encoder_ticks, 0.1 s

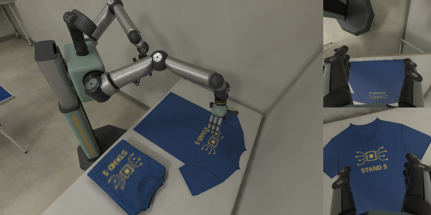R joints 120 9 116 58 58 41 -11, 628 -615 224, 10 -29 -95, -93 -38 2, 126, tips 0 -75 145, 23 74 147, 0 74 147, -23 74 147. L joints 134 6 -109 111 -58 36 39, 399 -44 205, -1 -2 -100, 94 35 -2, 126, tips 0 76 145, 23 -74 147, 0 -74 147, -23 -74 147. Torso joints 624. Base. Camera 41 -936 942, 35 58 -74, 89 -45 7
3409,2149,3365,2703,2704,2510,1928,126,0,-75,145,23,74,147,0,74,147,-23,74,147,3578,2119,812,3316,1383,2462,2491,126,0,76,145,23,-74,147,0,-74,147,-23,-74,147,624,0,0,2048

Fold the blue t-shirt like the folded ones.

3409,2148,3365,2703,2704,2510,1928,126,0,-75,145,23,74,147,0,74,147,-23,74,147,3591,2109,798,3317,1387,2461,2505,126,0,76,145,23,-74,147,0,-74,147,-23,-74,147,624,0,0,2048
